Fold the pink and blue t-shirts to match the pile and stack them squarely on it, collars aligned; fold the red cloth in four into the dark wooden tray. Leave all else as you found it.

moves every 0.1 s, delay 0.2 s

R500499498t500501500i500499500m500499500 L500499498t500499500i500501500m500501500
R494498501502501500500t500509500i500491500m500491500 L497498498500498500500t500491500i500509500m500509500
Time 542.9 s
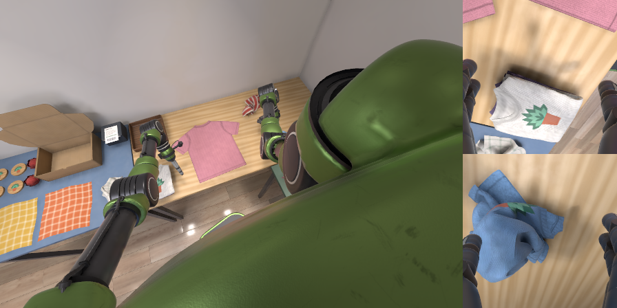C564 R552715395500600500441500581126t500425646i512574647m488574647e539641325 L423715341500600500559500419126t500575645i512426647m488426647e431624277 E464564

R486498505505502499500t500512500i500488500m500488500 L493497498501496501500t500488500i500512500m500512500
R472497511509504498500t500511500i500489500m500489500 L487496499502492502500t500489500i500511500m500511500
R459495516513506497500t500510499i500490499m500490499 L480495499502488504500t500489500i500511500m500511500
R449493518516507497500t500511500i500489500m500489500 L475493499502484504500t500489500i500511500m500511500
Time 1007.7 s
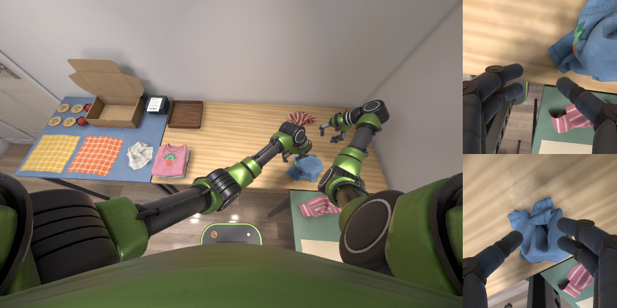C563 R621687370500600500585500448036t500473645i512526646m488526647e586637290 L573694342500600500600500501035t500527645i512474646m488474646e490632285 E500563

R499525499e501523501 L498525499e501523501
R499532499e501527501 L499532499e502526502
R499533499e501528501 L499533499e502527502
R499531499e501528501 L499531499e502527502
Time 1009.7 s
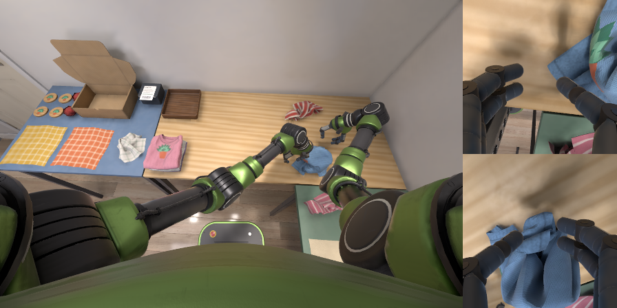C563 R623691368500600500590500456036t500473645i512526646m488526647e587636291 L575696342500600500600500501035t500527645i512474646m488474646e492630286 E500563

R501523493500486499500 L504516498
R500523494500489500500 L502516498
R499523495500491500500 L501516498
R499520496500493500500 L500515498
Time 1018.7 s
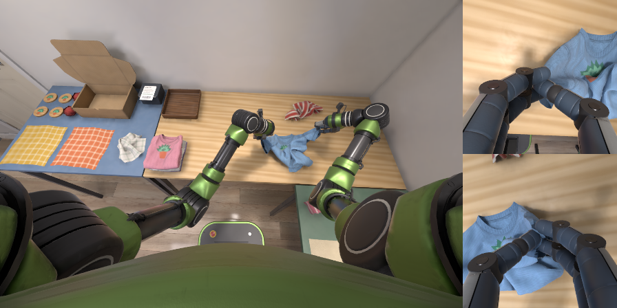C563 R604673372490593535598516485000t500493645i512504647m488503647e579644281 L533672362511594533599488502000t500501642i512502644m488502645e463648275 E500563

R474482504507498501500 L463483516507499498500t500479486
R473483504506498501500 L464483516507499498500
R476486503506498501500 L469486514507499498500
R481488503505498501500 L475488511506499498500
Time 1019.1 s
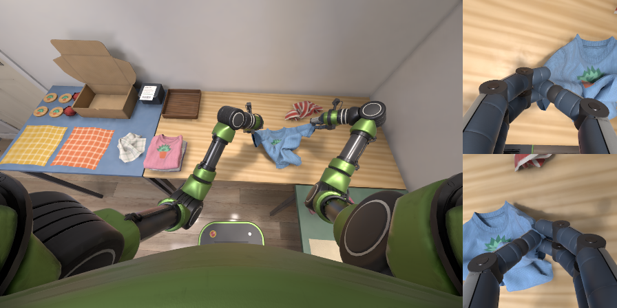C563 R597667374488590542598518489000t500493645i512504647m488503647e576646279 L521667368512591540599486502000t500501642i512502644m488502645e459649274 E500563

R488492501 L484493506
L492496502
hold
hold
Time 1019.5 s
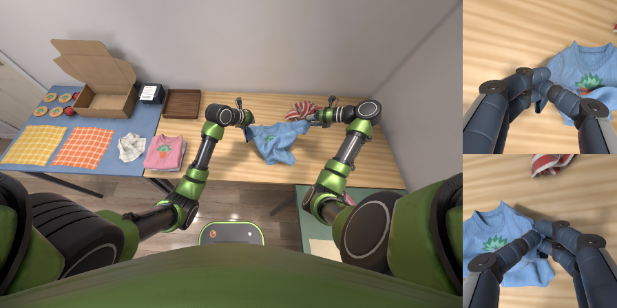C563 R590663376486588546598520492000t500493645i512504646m488503647e574647278 L513663372514587546599483501000t500501642i512502644m488502645e456650273 E500563

hold
hold
hold
hold
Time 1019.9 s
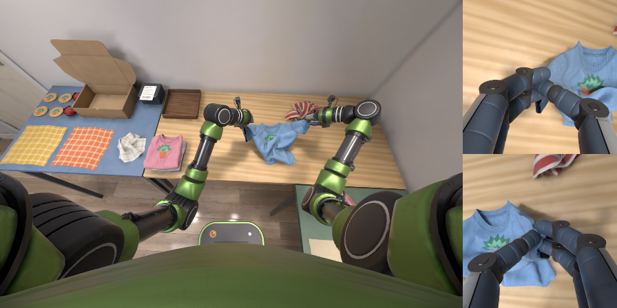C563 R590663376486587547598520492000t500493645i512504646m488503647e573647278 L512662373514587547599483501000t500501642i512502644m488502645e455650273 E500563

hold
hold
hold
hold
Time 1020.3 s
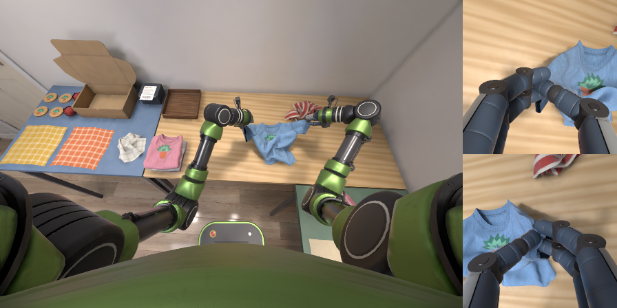C563 R590663376486587547598520492000t500493645i512504646m488503647e573647278 L512662373514587547599483502000t500501642i512502644m488502645e455650273 E500563

hold
hold
R496495501501500500500 L494495502501500500500
R492490504502500500500 L488490505502500500500
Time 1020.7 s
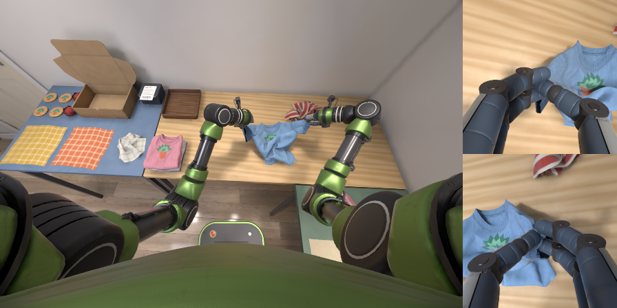C563 R590663376486587547598520492000t500493645i512504646m488503647e573647278 L512662373514587547599483502000t500501642i512502644m488502645e455650273 E500563

R487483508503499499500 L479483509503500500500
R483477511504499499500 L473478512504500500500
R481473513505499499500 L468475514504500500500
R479472514506499500500 L467473515505500500500
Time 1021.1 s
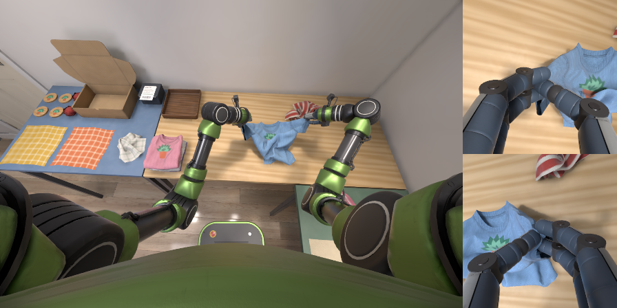C563 R588661377486587548598520492000t500493645i512504646m488503647e573647279 L510660374514586548599483501000t500501642i512502644m488502645e455650273 E500563

R479471514506498500500 L467472515505500500500
R479471514506498500500 L467471515505500500500
R479470514506498499500 L468471515505500501500
R479470514506499499500 L468471515505500501500
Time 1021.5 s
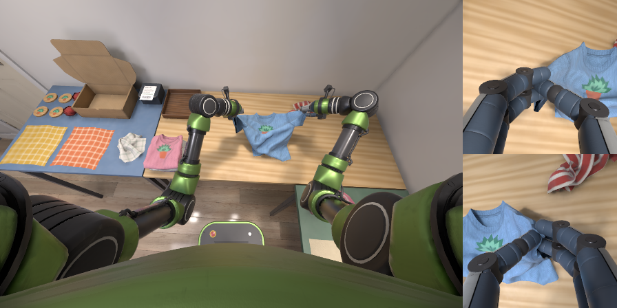C563 R582652381486584552598520495000t500493645i512504646m488503647e572646281 L500652379514584552599483500000t500501642i512502644m488502645e453649276 E500563

R479470514505499499500 L468471515505499501500
R479470514505499500500 L468471515505499500500
R478471514505499500500 L469470516505500500500
R479470514506499500500 L469470516505500500500
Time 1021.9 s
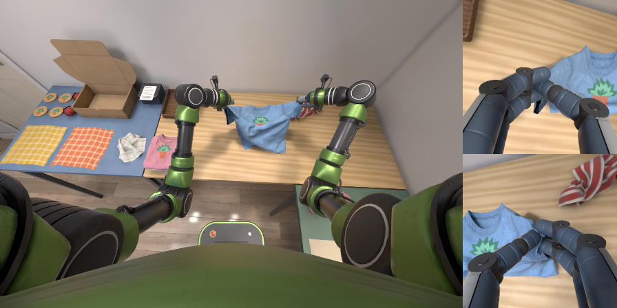C563 R576643386486581557598519498000t500493645i512504646m488503647e571644285 L490643384513581557599484499000t500501642i512502644m488502645e451647281 E500563

R479470514506499499500 L469470516505500500500
R479470513505499499500 L469470516505500500500
R479469514505499499500 L470470516505500500500
R478469514505499499500 L470470516505500500500
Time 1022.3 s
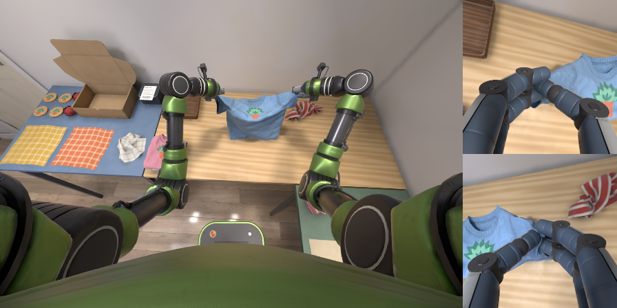C563 R569634391485578561598519500000t500493645i512504646m488503647e570642290 L480633390513578561599484499000t500501642i512502644m488502645e448645287 E500563

R478469514505499499500 L470470516505500500500
R478469514505499499500 L471469516504500500500
R479469514505499499500 L471468516504500500500
R480469514505499499500 L472469515504500500500
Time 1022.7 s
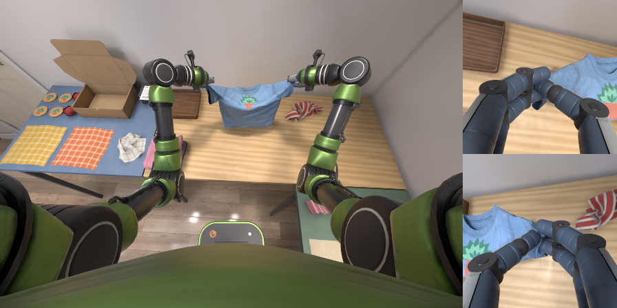C563 R562624396486574565598517502000t500493645i512504646m488503647e569639295 L470624395514574565599484498000t500501642i512502644m488502645e444641293 E500563

R482473512505499500500 L476474513504500500500
R485478509504499500500 L481479510t500485492i500510493m500511493
R491486505 L488486506502500500500
Lt500485491i500511493
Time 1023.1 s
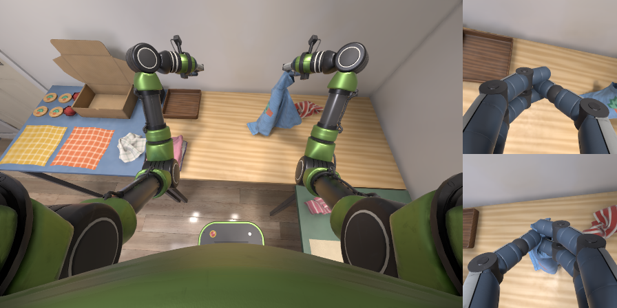C563 R556615401486571569599516503000t500493645i512504646m488503647e567636301 L462615400514571569599484497000t500501642i512502644m488502645e440637300 E500563

Lt500484490i500513492m500513492
Lt500489493i500509495m500510494
Lt500493496i500506497m500506496
Lt500499499i500501499m500501499
